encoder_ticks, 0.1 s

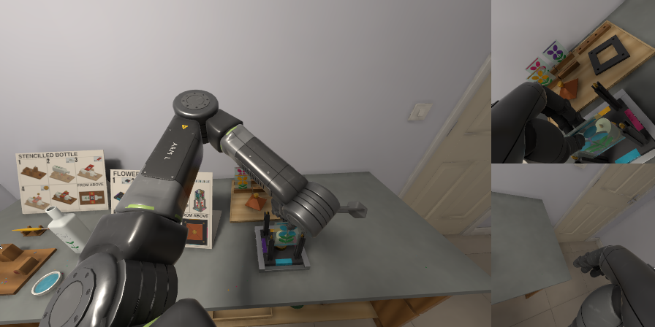R joints 118 32 -60 99 83 -115 63, 418 -128 521, 0 0 -100, 100 0 0, 96, tips 15 -12 123, 21 106 124, 4 106 125, -13 107 122, -28 104 102. L joints 120 37 -116 134 74 -98 137, 373 191 218, 1 4 -100, -72 -69 -3, 0, tips 15 -40 124, 24 -54 125, 6 -53 125, -10 -42 56, -22 -42 51. Torso joints 298. Base. Head 44 31. Camera 75 63 629, 59 59 -54, 70 -72 -3
3387,2409,1369,3178,2997,739,2770,96,15,-12,123,21,106,124,4,106,125,-13,107,122,-28,104,102,3408,2469,729,3574,2890,931,3603,0,15,-40,124,24,-54,125,6,-53,125,-10,-42,56,-22,-42,51,298,0,0,2048,2550,2406

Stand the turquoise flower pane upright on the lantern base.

3386,2409,1369,3178,2997,740,2771,96,15,-12,123,21,106,124,4,106,125,-13,107,122,-28,104,102,3373,2456,688,3574,2837,952,3638,0,16,-53,119,23,-48,123,6,-45,122,-10,-42,57,-21,-42,50,298,0,0,2048,2550,2405
